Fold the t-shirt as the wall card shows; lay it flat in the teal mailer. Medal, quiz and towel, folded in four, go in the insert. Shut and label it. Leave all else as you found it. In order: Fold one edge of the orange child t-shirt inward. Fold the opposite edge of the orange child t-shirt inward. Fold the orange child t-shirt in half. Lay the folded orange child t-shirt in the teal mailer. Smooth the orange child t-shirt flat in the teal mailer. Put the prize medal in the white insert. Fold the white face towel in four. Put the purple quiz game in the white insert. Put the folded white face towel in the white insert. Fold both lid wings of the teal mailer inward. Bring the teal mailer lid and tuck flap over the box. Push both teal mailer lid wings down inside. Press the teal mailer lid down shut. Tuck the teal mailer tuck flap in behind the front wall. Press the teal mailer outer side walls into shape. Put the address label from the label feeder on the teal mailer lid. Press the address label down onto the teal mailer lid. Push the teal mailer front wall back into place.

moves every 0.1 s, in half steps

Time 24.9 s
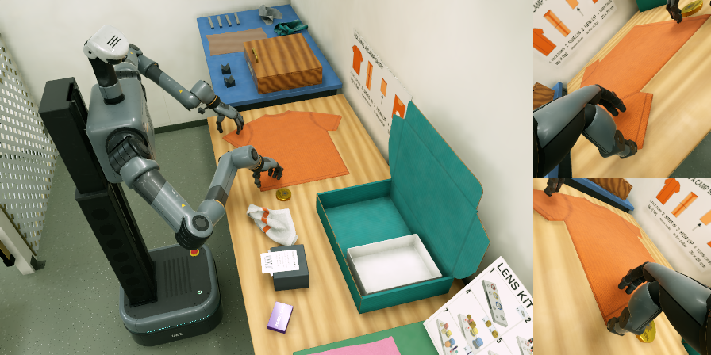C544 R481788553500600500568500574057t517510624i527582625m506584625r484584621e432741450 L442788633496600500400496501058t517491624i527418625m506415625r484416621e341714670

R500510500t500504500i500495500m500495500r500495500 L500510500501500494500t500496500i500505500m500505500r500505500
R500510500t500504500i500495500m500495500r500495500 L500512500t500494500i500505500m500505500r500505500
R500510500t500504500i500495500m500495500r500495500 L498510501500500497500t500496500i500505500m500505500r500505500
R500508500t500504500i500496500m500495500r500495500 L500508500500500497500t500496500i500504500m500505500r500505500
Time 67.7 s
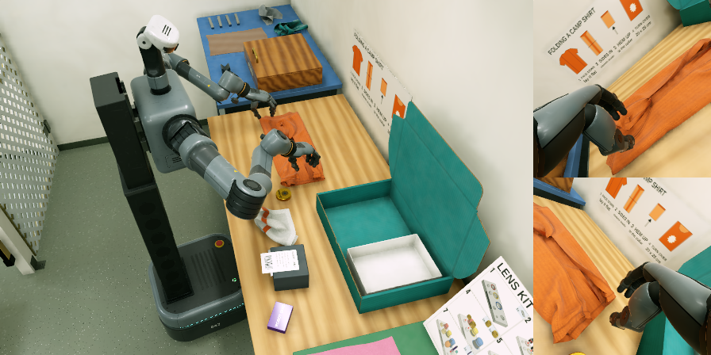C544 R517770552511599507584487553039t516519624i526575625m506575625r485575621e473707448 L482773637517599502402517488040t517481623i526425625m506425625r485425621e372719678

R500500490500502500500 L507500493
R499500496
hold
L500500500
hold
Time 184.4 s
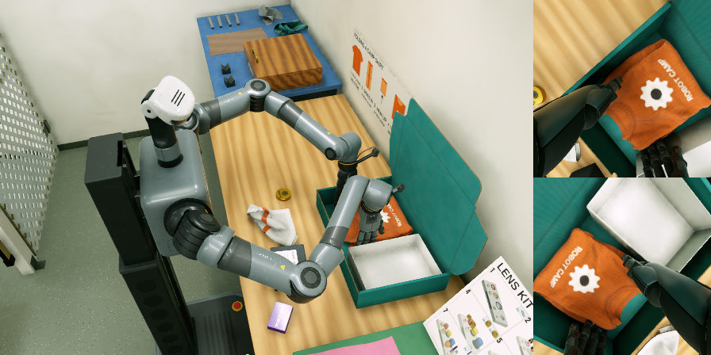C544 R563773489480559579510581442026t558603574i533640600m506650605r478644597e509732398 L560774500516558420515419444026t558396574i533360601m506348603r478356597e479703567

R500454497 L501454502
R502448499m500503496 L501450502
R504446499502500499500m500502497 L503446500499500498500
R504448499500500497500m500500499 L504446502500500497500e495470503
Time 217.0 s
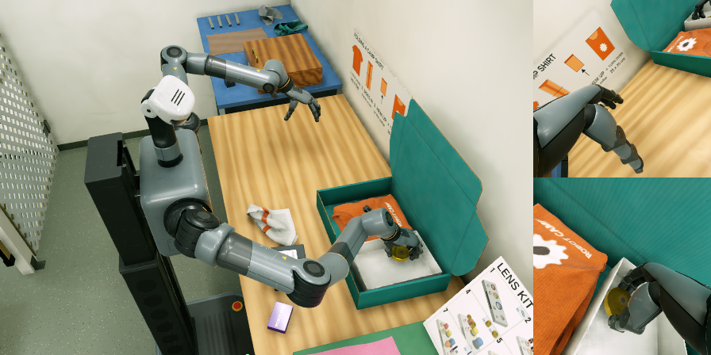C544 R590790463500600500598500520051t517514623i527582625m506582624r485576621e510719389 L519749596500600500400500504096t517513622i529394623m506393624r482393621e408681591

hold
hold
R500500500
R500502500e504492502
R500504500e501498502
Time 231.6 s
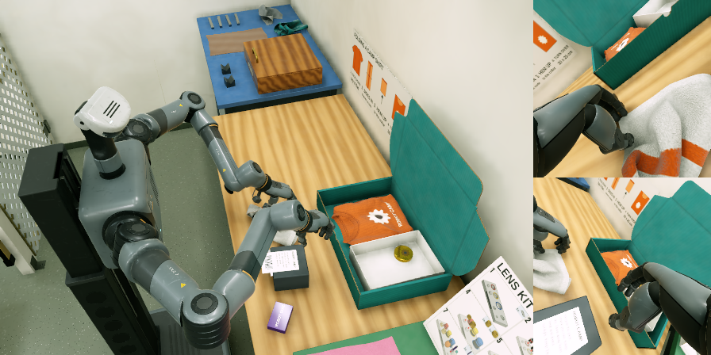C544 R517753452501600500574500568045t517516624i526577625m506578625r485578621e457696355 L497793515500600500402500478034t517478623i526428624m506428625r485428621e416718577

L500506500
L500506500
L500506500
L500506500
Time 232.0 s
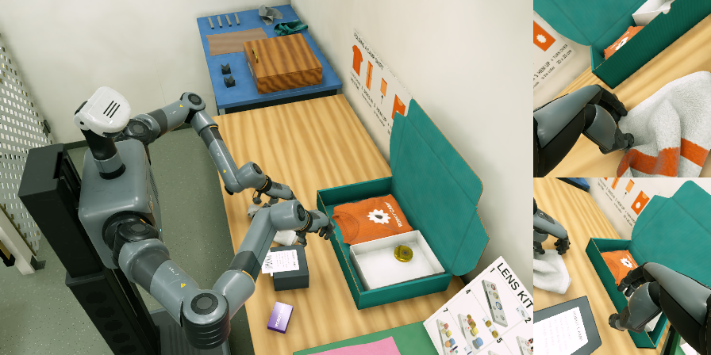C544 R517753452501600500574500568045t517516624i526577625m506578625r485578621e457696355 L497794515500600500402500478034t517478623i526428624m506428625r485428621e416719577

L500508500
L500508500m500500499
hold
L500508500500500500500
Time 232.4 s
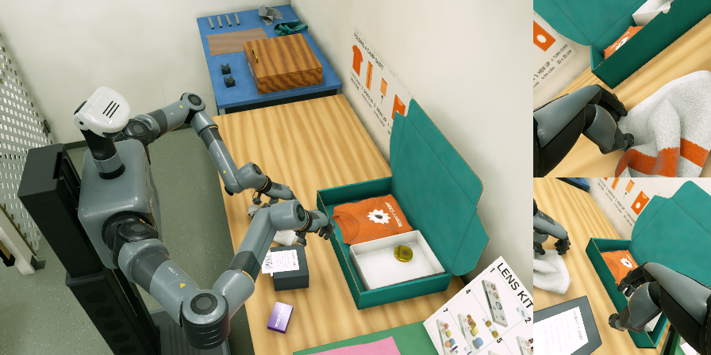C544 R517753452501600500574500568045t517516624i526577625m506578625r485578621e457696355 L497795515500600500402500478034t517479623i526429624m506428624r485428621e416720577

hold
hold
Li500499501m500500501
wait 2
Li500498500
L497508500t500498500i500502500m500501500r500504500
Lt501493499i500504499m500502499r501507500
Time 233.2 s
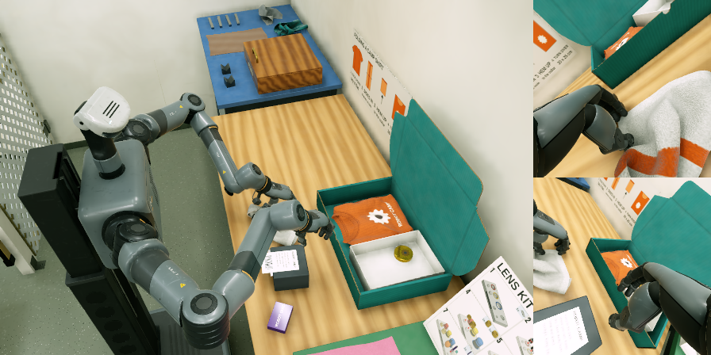C544 R517753452501600500574500568045t517516624i526577625m506578625r485578621e457696355 L497795515501600500402501478033t517478623i526429625m506429625r485430621e416720577

L497506500t501489498i499507499m500503499
Lt501489498i499507499m500503499
L497506500t501488497i499508498m500504499r500502500
L497506500m500504500r500502500
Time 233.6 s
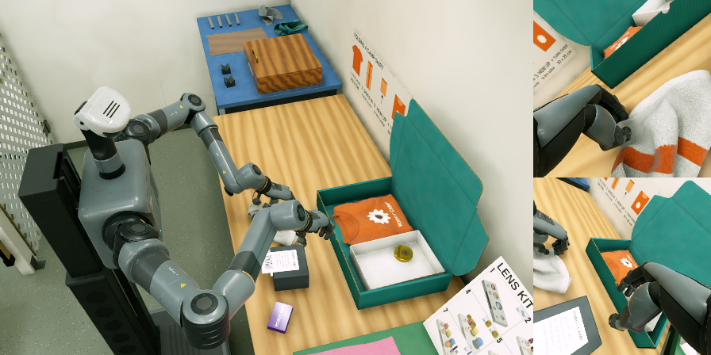C544 R517753452501600500574500568045t517516624i526577625m506578625r485578621e457696355 L497795515501600500402501478013t518465621i525438623m506433623r486436621e416720577

L497506500t500498500i500502500r500503500
L498506501t499504502i500499501m500501501
Lt499505502r500502500
L498508501t499505502i500498501r500502500
hold
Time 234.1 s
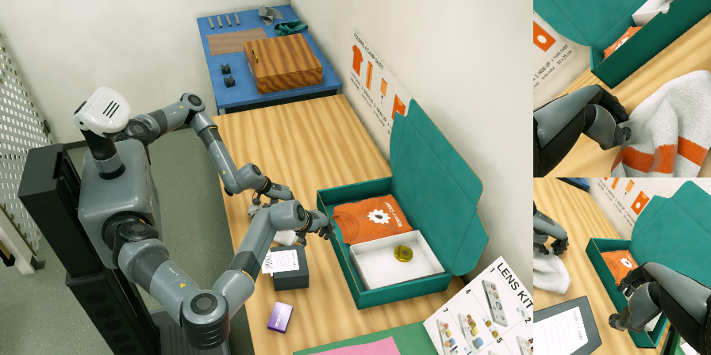C544 R517753452501600500574500568045t517516624i526577625m506578625r485578621e457696355 L497795515501600500402501478013t517467622i525439623m506435624r486439621e416720577

L496508501t500505501i500496501m500499501r500498500
Lt500505501r500495500
L496508501i500495501
L496508501t500501500i500497501r500501500
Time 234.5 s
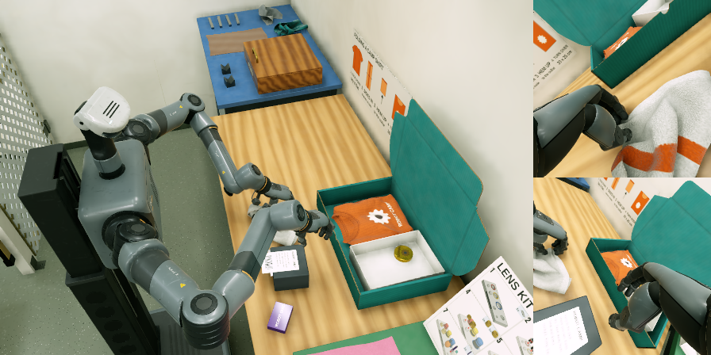C544 R517753452501600500574500568045t517516624i526577625m506578625r485578621e457696355 L497795515501600500402501478018t517470623i525437624m506434624r486435621e416720577

L496510501t500495499i500501500m500501500r500504500
L496508501t501490498i500504499m500503499
Lt501487497i500506499m500504499
L496508501t502483494i499509497m500505498r500501500
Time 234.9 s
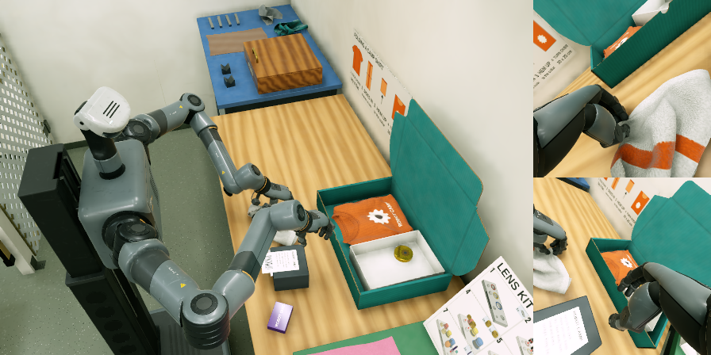C544 R517753452501600500574500568045t517516624i526577625m506578625r485578621e457696355 L496795515501600500402501478004t518460621i525440623m506438623r486439621e416720577

Lm500504499r500502500
L496508501t501489496i499508498m500504499
L494508499
Lt502483493i499511497m500505499r500502500
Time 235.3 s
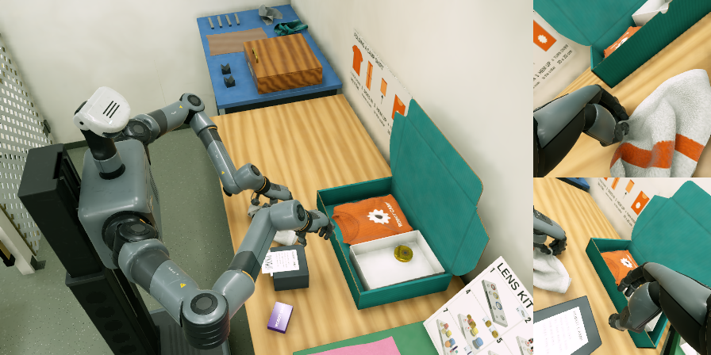C544 R517753452501600500574500568045t517516624i526577625m506578625r485578621e457696355 L496795514501600500402501478001t518458620i525441623m506440623r486441621e416720577

Lt502484493m500505499
L494508499t503481491i499514495m500506498r500502500
L493510500m500506498r500502500
L493508500t503480491m500507498
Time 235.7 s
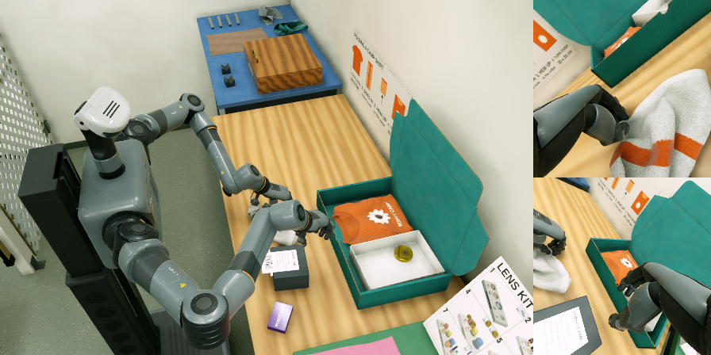C544 R517753452501600500574500568045t517516624i526577625m506578625r485578621e457696355 L496795514501600500402501478000t518457621i525441623m506440623r487443621e415720577

Li499515495
Lt503479490r500501500
L494510499i499516494m500508497r500502500
L493510500t503478490
L493508500i499516494
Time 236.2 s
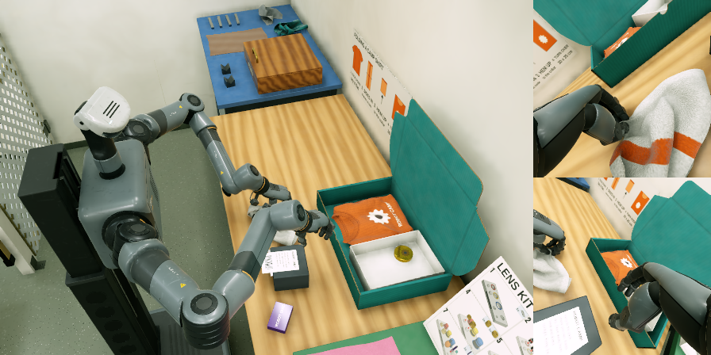C544 R517753452501600500574500568045t517516624i526577625m506578625r485578621e457696355 L495795514501600500402501478000t518457621i525441624m506441624r487445621e415720577

L496508501t503478489m500508497
Lt503478489i499517494r500501500
Lm500509497
Li499517493
Lt503477488i499517493m500509496r500501500
Li499518493
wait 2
L498494501500500500500t503476488
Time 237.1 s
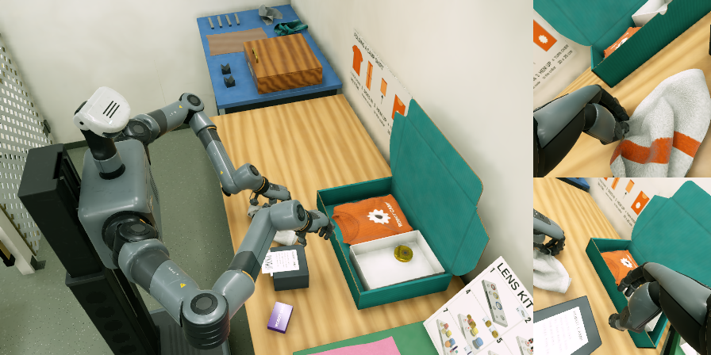C544 R517753452501600500574500568045t517516624i526577625m506578625r485578621e457696355 L495795514501600500402501478000t518457621i525442625m506442624r487447621e415720577

L497484502501500502500m500509496
L500464503
L500444503502502499500
L498430504500504497500
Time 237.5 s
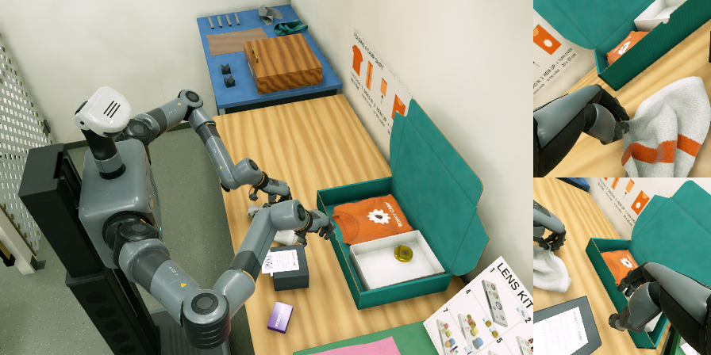C544 R517753452501600500574500568045t517516624i526577625m506578625r485578621e457696355 L495787515501600501402501479000t517457622i525442625m506442624r487447621e414716579

L499422506500504497500e489452513
L499420508502504496500
L500420510502504496500
L499422513501504494500
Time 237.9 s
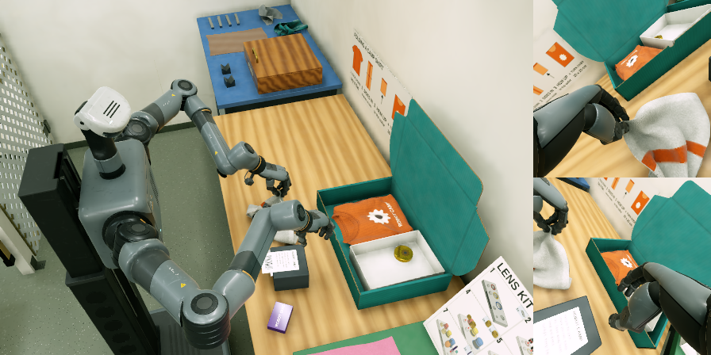C544 R517753452501600500574500568045t517516624i526577625m506578625r485578621e457696355 L495770516504600501402505482000t518457622i525442625m506442624r487447621e411707581

L502422516501504494500
L499424520501504494500
L499424523501504492500
L500424527501504492500e461454508
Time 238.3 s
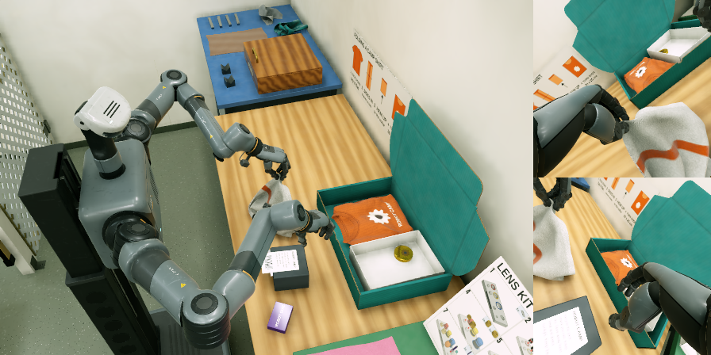C544 R517753452501600500574500568045t517516624i526577625m506578625r485578621e457696355 L495755520509600502402509484000t518457621i525442625m506442624r487447621e404698584

L501424529501506492500e457452506
L501424529500506490500
L501424526500504490500m500509496
L502426528501504492500
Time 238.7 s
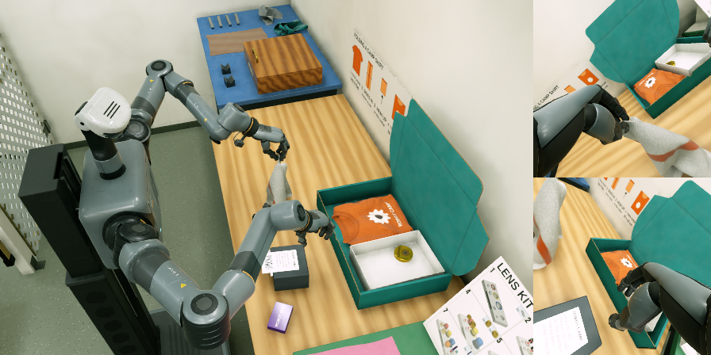C544 R517753452500600500574500568045t517516624i526577625m506578625r485578621e457696355 L495736527517598502402517488000t518457621i525442625m506442624r487447621e394689585

L502426528501506492500
L504426529502506489500
L502428528502506489500
L503434525500504490500
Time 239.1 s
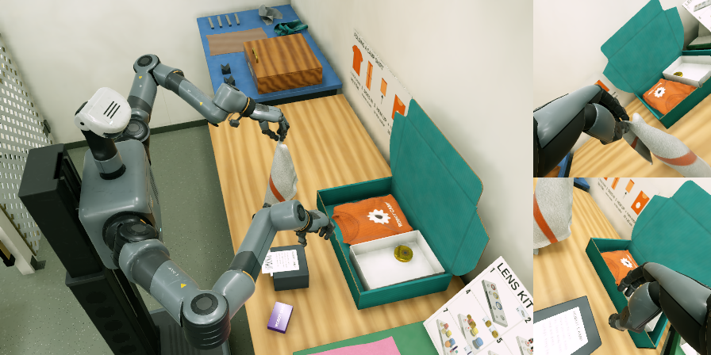C544 R517753452501600500574500568045t517516624i526577625m506578625r485578621e457696355 L496720533525597502403525493000t518457621i525442625m506442624r487447621e386683584

L503444522499504491500
L503460518500504493500
L503474510
L501488504
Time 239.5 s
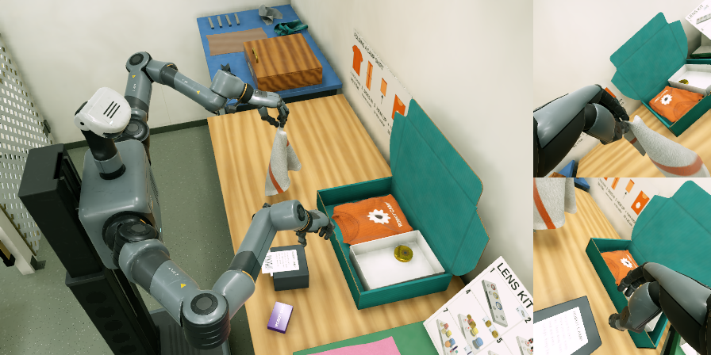C544 R517753452501600500574500568045t517516624i526577625m506578625r485578621e457696355 L497711537530595502405530496000t518457621i525442625m506442624r487447621e382681584

hold
hold
hold
hold
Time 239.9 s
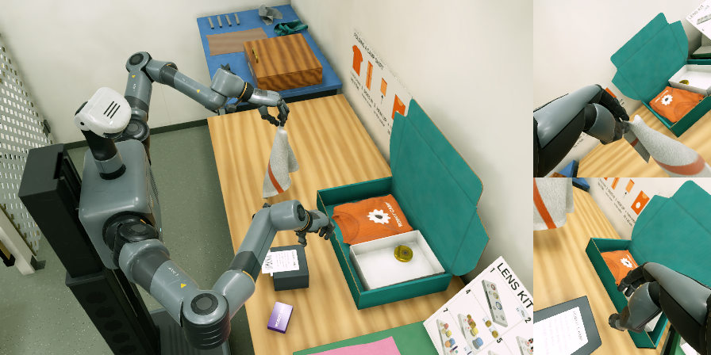C544 R517753452501600500574500568045t517516624i526577625m506578625r485578621e457696355 L497710537530595502405530495000t518457621i525442625m506442624r487447621e382681584

hold
hold
L500500500
hold
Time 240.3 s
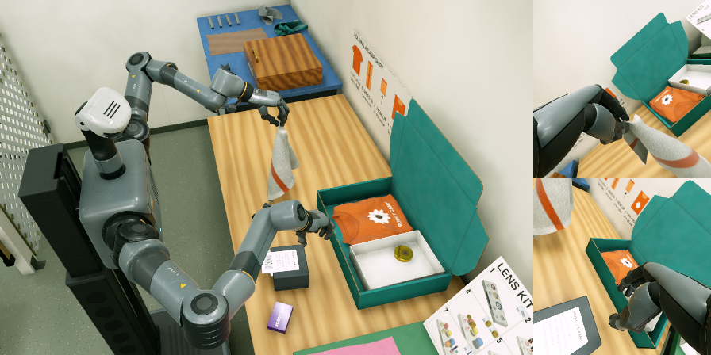C544 R517753452501600500574500568045t517516624i526577625m506578625r485578621e457696355 L497710537530595502405530495000t518457621i525442625m506442624r487447621e382681584

hold
hold
hold
hold
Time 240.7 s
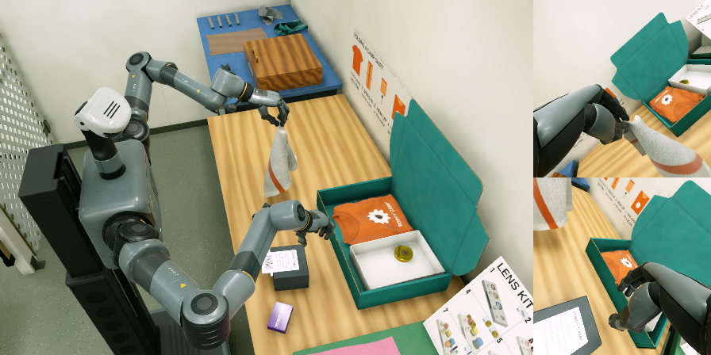C544 R517753452501600500574500568045t517516624i526577625m506578625r485578621e457696355 L497710537530595502405530495000t518457621i525442625m506442624r487447621e382681584

hold
hold
hold
hold
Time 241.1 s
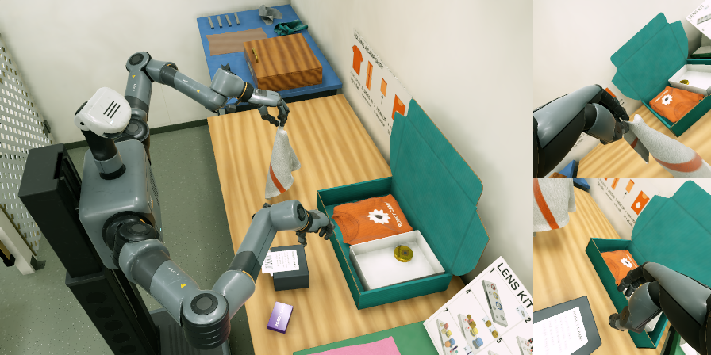C544 R517753452501600500574500568045t517516624i526577625m506578625r485578621e457696355 L497710537530595502405530495000t518457621i525442625m506442624r487447621e382681584

hold
hold
hold
hold
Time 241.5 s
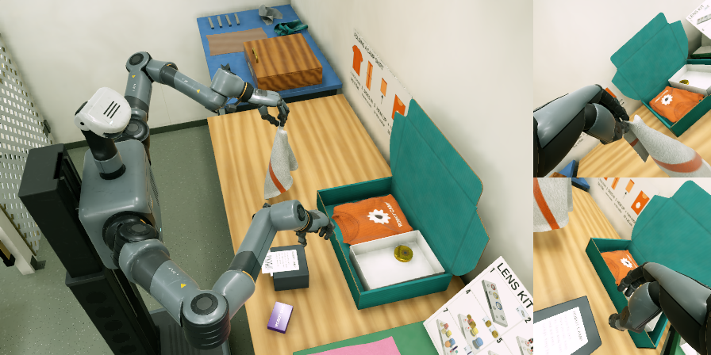C544 R517753452501600500574500568045t517516624i526577625m506578625r485578621e457696355 L497710537530595502405530495000t518457621i525442625m506442624r487447621e382681584

hold
hold
hold
hold
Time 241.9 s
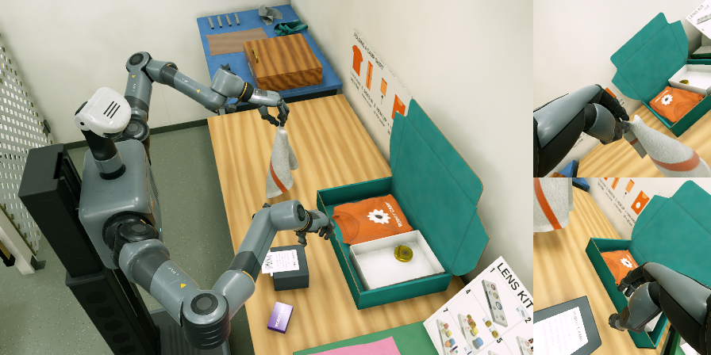C544 R517753452501600500574500568045t517516624i526577625m506578625r485578621e457696355 L497710537530595502405530495000t518457621i525442625m506442624r487447621e382681584

hold
hold
hold
hold
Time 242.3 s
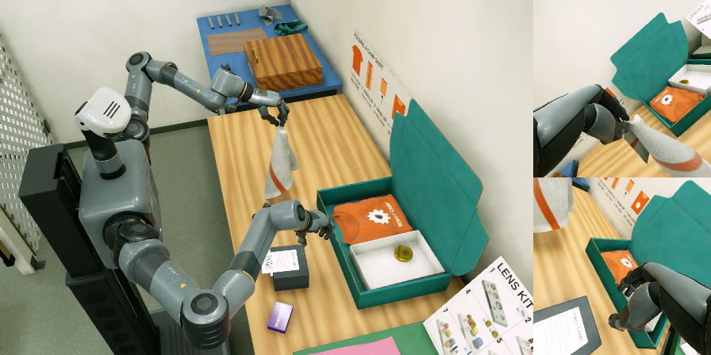C544 R517753452501600500574500568045t517516624i526577625m506578625r485578621e457696355 L497710537530595502405530495000t518457621i525442625m506442624r487447621e382681584

hold
hold
hold
hold
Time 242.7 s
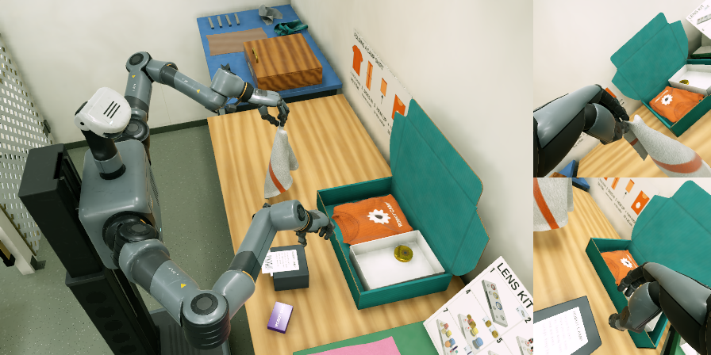C544 R517753452501600500574500568045t517516624i526577625m506578625r485578621e457696355 L497710537530595502405530495000t518457621i525442625m506442624r487447621e382681584

hold
hold
hold
hold
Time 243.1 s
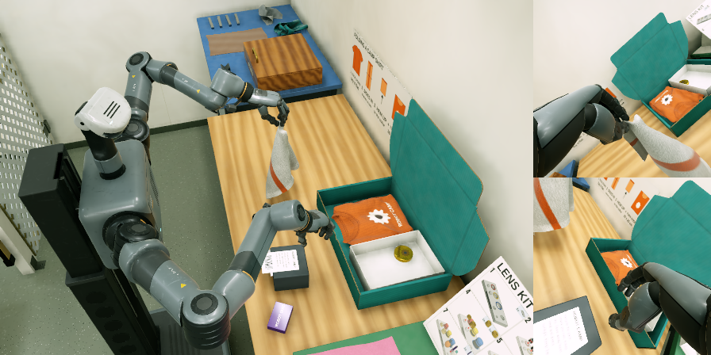C544 R517753452501600500574500568045t517516624i526577625m506578625r485578621e457696355 L497710537530595502405530495000t518457621i525442625m506442624r487447621e382681584

hold
hold
hold
hold
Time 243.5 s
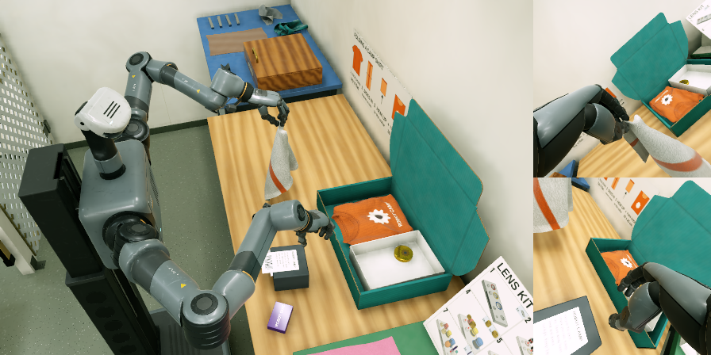C544 R517753452501600500574500568045t517516624i526577625m506578625r485578621e457696355 L497710537530595502405530495000t518457621i525442625m506442624r487447621e382681584

hold
hold
hold
hold
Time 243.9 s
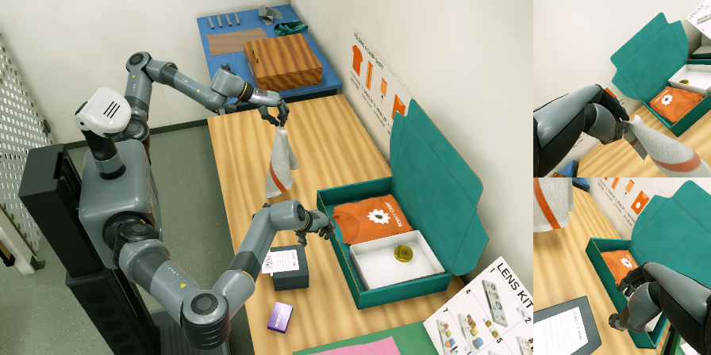C544 R517753452501600500574500568045t517516624i526577625m506578625r485578621e457696355 L497710537530595502405530495000t518457621i525442625m506442624r487447621e382681584

hold
hold
hold
hold
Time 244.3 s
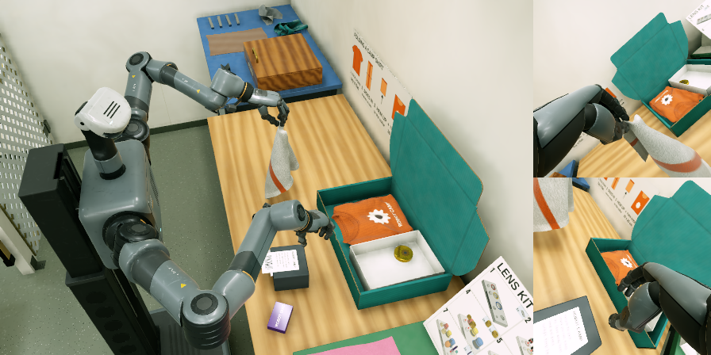C544 R517753452501600500574500568045t517516624i526577625m506578625r485578621e457696355 L497710537530595502405530495000t518457621i525442625m506442624r487447621e382681584

hold
hold
hold
hold
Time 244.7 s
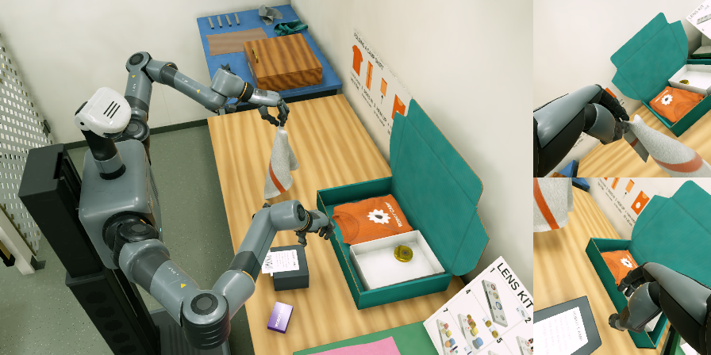C544 R517753452501600500574500568045t517516624i526577625m506578625r485578621e457696355 L497710537530595502405530495000t518457621i525442625m506442624r487447621e382681584

hold
hold
hold
hold
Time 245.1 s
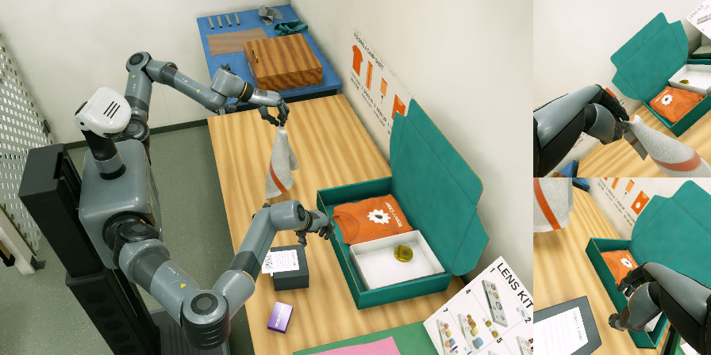C544 R517753452501600500574500568045t517516624i526577625m506578625r485578621e457696355 L497710537530595502405530495000t518457621i525442625m506442624r487447621e382681584

hold
hold
R500500503502502503500 L500498500500504500500
R499500506505504504500 L500498503500510500500
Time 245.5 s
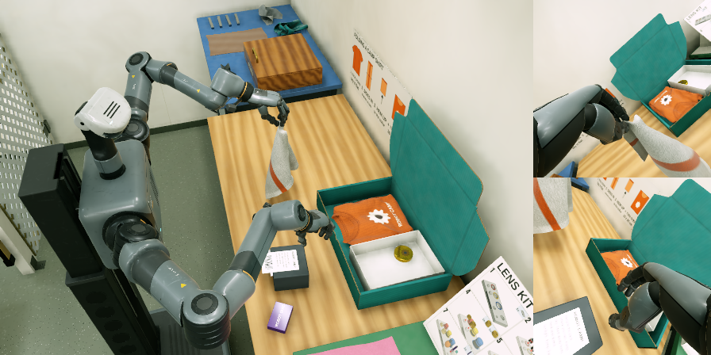C544 R517753452499600501574500567045t517516624i526577625m506578625r485578621e457696355 L497710537530596501404530498000t518457621i525442625m506442624r487447621e381681584

R497498510507504507500 L501496504500518500500
R496498515511506509500 L500494503500524503500
R496500518515508511500 L498492504500530503500
R494502519516510513500 L499492506500532503500
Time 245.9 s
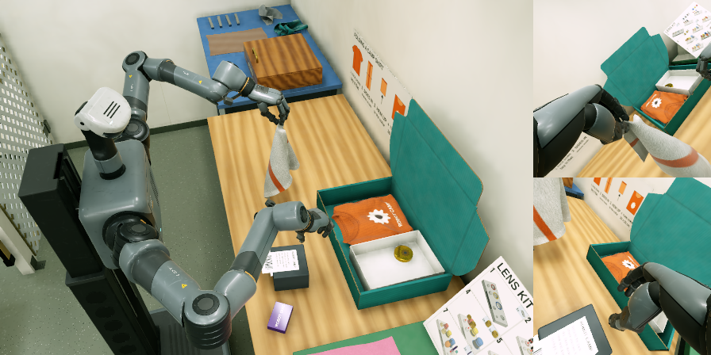C544 R516753456492599511578500563045t517516624i526577625m506578625r485578621e458697355 L497708538528596496405528516000t518457621i525442625m506442624r487447621e379680583

R495500521516510513500 L499492506500534503500
R493500522516510513500 L499492506501534502500
R493502522516510513500 L499494506501534502500r500501500
R495502523518508512500 L501494504501534502500
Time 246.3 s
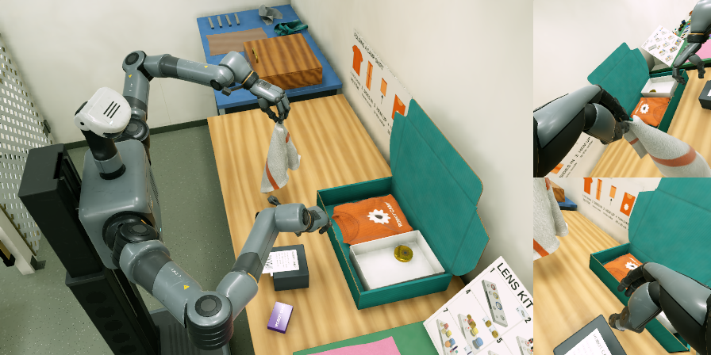C544 R514753461484596524582500557045t517516624i526577625m506578625r485578621e458699356 L496707539524596490412526540000t518457621i525442625m506442624r487448621e379680583

R495502523518508512500 L500494503501536502500e517496500
R492502523518510512500 L500496503500536503500
R493502525518510512500 L499498506501534502500
R491502526518508512500 L498500504502534503500
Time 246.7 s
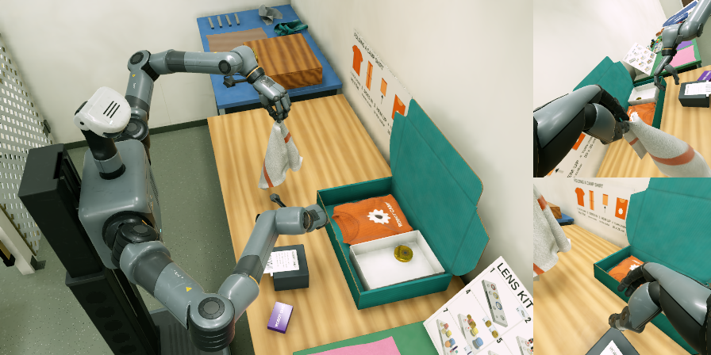C544 R513754467477590538586500552045t517516624i526577625m506578625r485578621e459701356 L496706540520597485425525562000t518457621i525442625m506442624r487448621e384680584

R491504526518508512500 L500498503502534503500
R491504526520510511500 L501498504501534502500
R491504526520510511500 L498498504501536502500
R490504527520510511500 L497498502501536502500
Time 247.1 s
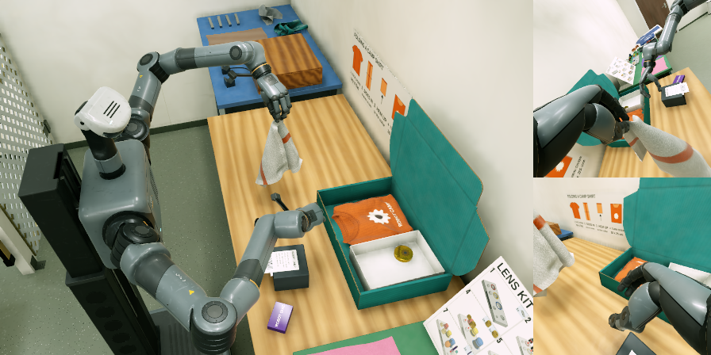C544 R511754474473581552589501545045t517516624i526577625m506578625r485578621e459706357 L496706540513597481444523579000t518457621i525442625m506443624r487448621e391682584

R490506527519510509500 L498498504503534500500
R488506528520510508500 L498500504504534502500
R489506530521510509500 L495500503504534502500
R488508531521510509500 L497498502503534500500
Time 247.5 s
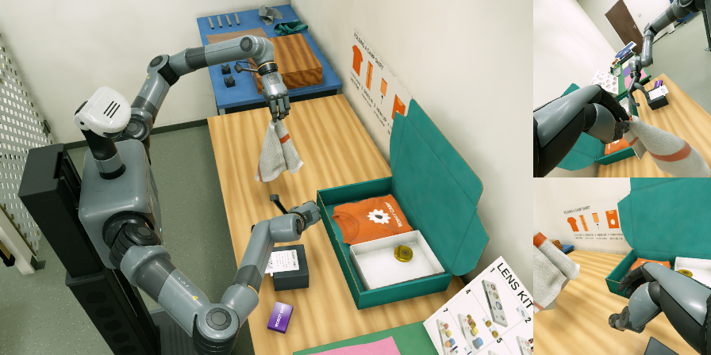C544 R508755480472570566592501539045t517516624i526577625m506578625r485578621e459713357 L495706541508598481466521592000t518457621i525442625m506443624r487448621e400684583

R488508531522510507500 L497500502503532500500e537500491
R488508531522510507500 L494500502504532502500
R488508528520510508500 L494498502504530502500
R490506524517508507500 L497498502503526500500
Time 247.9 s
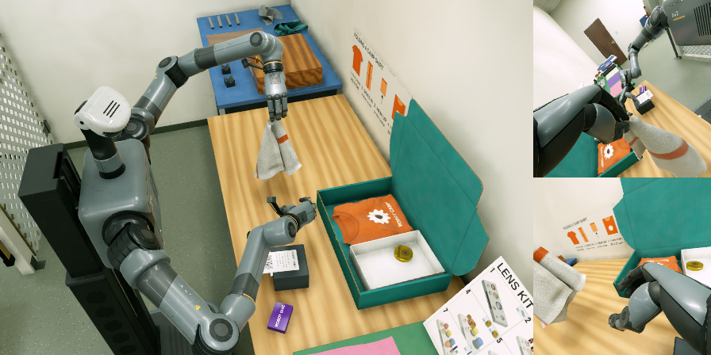C544 R506756487474557578595501532045t517516624i526577625m506578625r485578621e457726359 L494706542503598482488518598000t518457621i525441625m506443624r487448621e407685581

R493504517512506504500 L498500501503518500500
R494502512508504501500 L498500501501512502500
hold
R498502501
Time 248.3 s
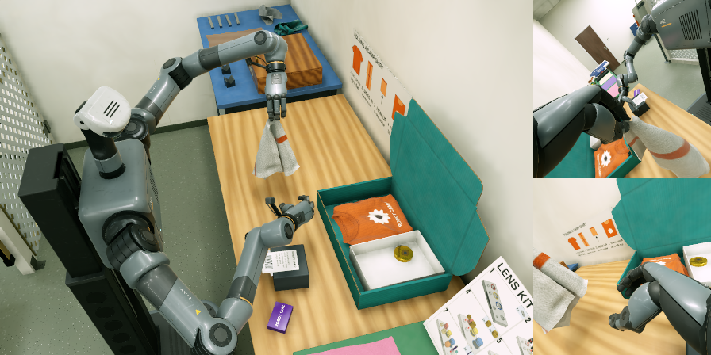C544 R505756489475553581596500530045t517516624i526577625m506578625r485578621e455733361 L493706542501598483496517598000t518457621i525441625m506443624r487448621e411685579

hold
R500500500
hold
hold
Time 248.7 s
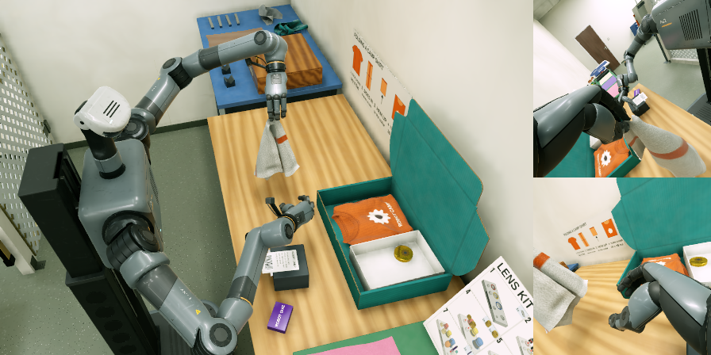C544 R505756489475553581596500530045t517516624i526577625m506578625r485578621e455734361 L493706542501598483495517598000t518457621i525441625m506443624r487448621e411685579

hold
hold
hold
hold
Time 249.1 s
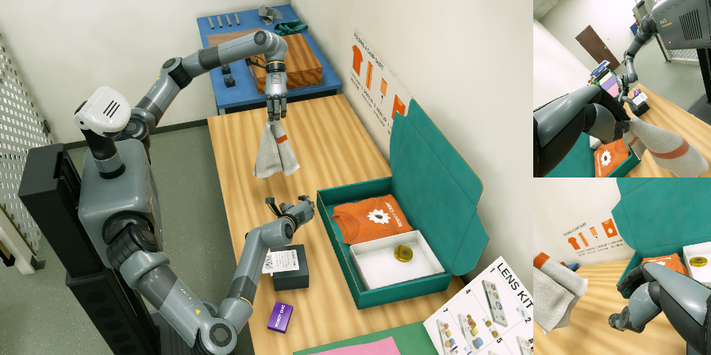C544 R505756489475553581596500530045t517516624i526577625m506578625r485578621e455734361 L493706542501598483495517598000t518457621i525441625m506443624r487448621e411685579

hold
hold
hold
hold
